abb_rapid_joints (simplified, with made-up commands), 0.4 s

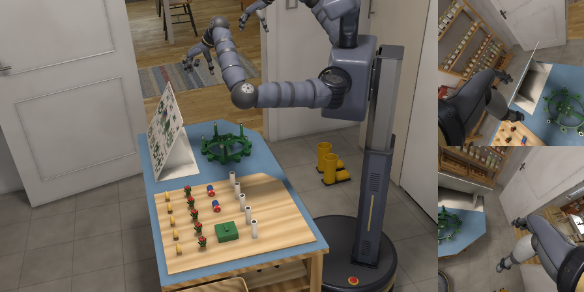R joints 125 45 -81 107 -90 97 -118, 481 -167 481, 0 0 -100, 100 0 0, 96, tips 15 -12 123, 21 106 124, 4 106 125, -13 107 122, -28 104 102. L joints 100 41 -64 92 71 -97 44, 591 199 429, 0 0 -100, -100 4 0, 82, tips 15 3 124, 24 -92 125, 6 -97 125, -10 -41 66, -22 -39 60. Torso joints 743. Base. Camera -154 1746 1161, 35 -77 -54, -93 -36 -8
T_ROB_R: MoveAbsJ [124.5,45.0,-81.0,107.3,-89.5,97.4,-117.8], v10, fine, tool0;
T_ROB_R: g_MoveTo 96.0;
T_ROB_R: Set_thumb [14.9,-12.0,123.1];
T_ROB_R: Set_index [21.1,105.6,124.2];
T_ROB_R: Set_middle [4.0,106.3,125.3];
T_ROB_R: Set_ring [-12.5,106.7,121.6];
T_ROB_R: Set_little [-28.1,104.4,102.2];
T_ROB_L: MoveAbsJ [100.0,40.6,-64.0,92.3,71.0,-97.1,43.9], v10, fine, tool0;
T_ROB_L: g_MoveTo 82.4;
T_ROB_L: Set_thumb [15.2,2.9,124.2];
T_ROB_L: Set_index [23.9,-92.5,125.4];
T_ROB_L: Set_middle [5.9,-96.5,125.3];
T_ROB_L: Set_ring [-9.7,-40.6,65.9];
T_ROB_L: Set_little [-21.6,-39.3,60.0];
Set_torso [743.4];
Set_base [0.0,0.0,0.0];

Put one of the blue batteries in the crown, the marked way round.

T_ROB_L: MoveAbsJ [98.6,44.4,-59.6,75.3,77.9,-90.6,11.3], v300, fine, tool0;
T_ROB_L: g_MoveTo 61.1;
T_ROB_L: Set_thumb [15.2,-9.2,124.4];
T_ROB_L: Set_index [23.9,-85.2,125.4];
T_ROB_L: Set_middle [6.4,-87.3,125.3];
T_ROB_L: Set_ring [-9.7,-40.6,65.7];
T_ROB_L: Set_little [-21.4,-39.3,59.9];
